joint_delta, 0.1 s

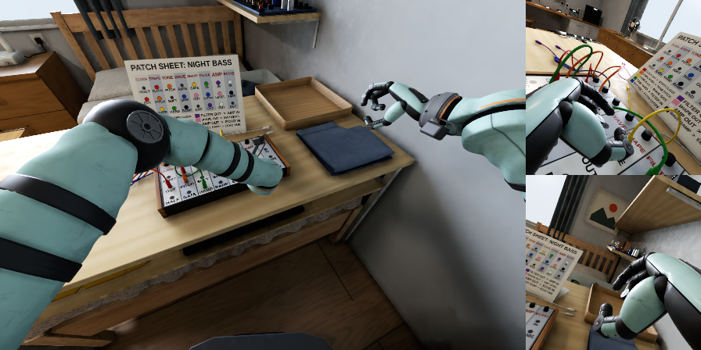R joints 35 70 -1 122 76 -54 62, 545 -240 1097, 44 52 -73, 83 6 55, 13, tips 14 22 91, 14 57 91, 5 37 62. L joints 114 12 -128 75 -151 108 2, 640 88 905, 91 9 -41, 11 -99 1, 12, tips 15 -22 91, 14 -57 91, 5 -38 58. Torso joints 200. Base. Head -3 38. Camera 173 -6 1319, 67 -4 -74, -5 -100 1

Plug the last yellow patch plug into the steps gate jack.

R501500499500499499501501t500500499i500500500m500500500 L530528504537507493487499t500501500i501500500m500501503 B500500500 E500500
